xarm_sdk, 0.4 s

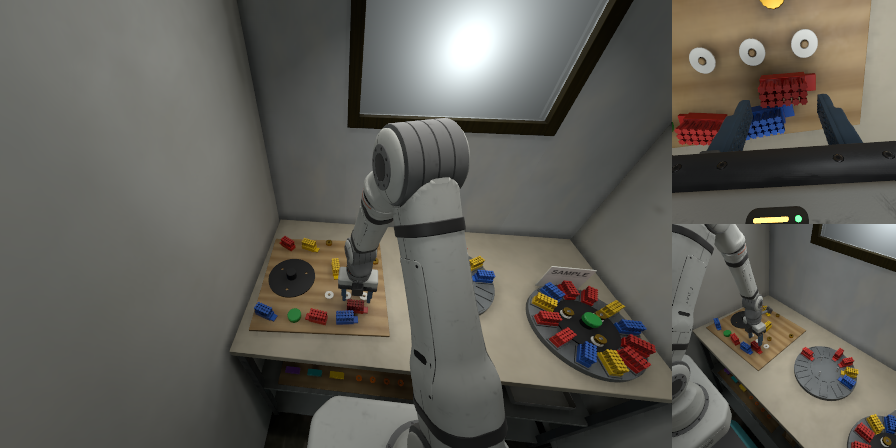R 461 141 84, 0 0 -100, -1 -100 0, 65. Base. Camera 7 159 807, 73 7 -67, 10 -99 0
arm.set_servo_cartesian([461.3, 140.7, 83.9, 179.8, -0.2, -0.6])
arm.set_gripper_position(499)
base.move(0.0, 0.0, 0.0)

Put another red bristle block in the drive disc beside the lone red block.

arm.set_servo_cartesian([461.6, 140.8, 75.9, 179.9, -0.1, -0.5])
